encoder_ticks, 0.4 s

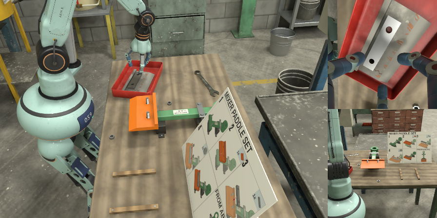R joints -37 13 123 3 47 36, 246 231 112, -21 -1 -98, 98 -2 -21, 62, tips 0 -38 146, 30 17 146, -38 22 146. Torso joints 274. Base. Camera 683 -880 783, -22 75 -62, 97 24 -4
1628,2195,3452,2082,2587,2454,62,0,-38,146,30,17,146,-38,22,146,274,0,0,2048

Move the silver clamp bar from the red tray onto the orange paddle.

1623,2202,3448,2091,2583,2421,21,0,-24,142,16,9,142,-20,12,142,274,0,0,2048
